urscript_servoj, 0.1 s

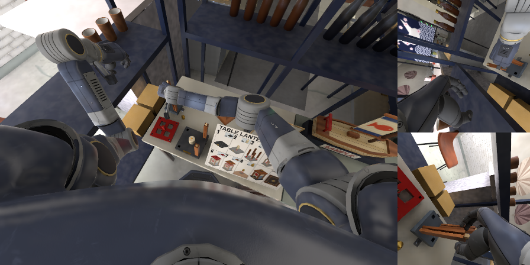R joints -23 62 -85 44 25 -36 8, 555 233 190, 55 -15 -82, 27 96 0, 36, tips 15 22 124, 24 72 125, 6 72 125, -10 40 66, -21 39 60. L joints 38 36 -8 108 23 -99 -56, 502 399 403, 25 43 -87, -87 50 -1, 36, tips 15 -21 124, 24 -72 125, 6 -72 125, -10 -40 66, -21 -39 59. Torso joints 750. Base. Head 8 67. Camera 92 10 806, 38 5 -92, 14 -99 0
servoj([-0.3970, 1.0820, -1.4825, 0.7645, 0.4305, -0.6338, 0.1442]) # right
rq_move(161) # right
set_thumb([0.015, 0.022, 0.124]) # right
set_index([0.024, 0.072, 0.125]) # right
set_middle([0.006, 0.072, 0.125]) # right
set_ring([-0.010, 0.040, 0.066]) # right
set_little([-0.021, 0.039, 0.060]) # right
servoj([0.6549, 0.6358, -0.1376, 1.8849, 0.4070, -1.7286, -0.9747]) # left
rq_move(159) # left
set_thumb([0.015, -0.021, 0.124]) # left
set_index([0.024, -0.072, 0.125]) # left
set_middle([0.006, -0.072, 0.125]) # left
set_ring([-0.010, -0.040, 0.066]) # left
set_little([-0.021, -0.039, 0.059]) # left
set_torso([0.750])
set_base([0.000, 0.000, 0.0000])
set_head([0.1366, 1.1711])

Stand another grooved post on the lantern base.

servoj([-0.3944, 1.0861, -1.4941, 0.7672, 0.4354, -0.6324, 0.1518]) # right
rq_move(160) # right
set_thumb([0.015, 0.021, 0.124]) # right
servoj([0.6542, 0.6347, -0.1383, 1.8862, 0.4063, -1.7283, -0.9740]) # left
rq_move(160) # left
set_thumb([0.015, -0.020, 0.124]) # left
set_ring([-0.010, -0.040, 0.065]) # left
set_base([0.000, 0.000, 0.0003])
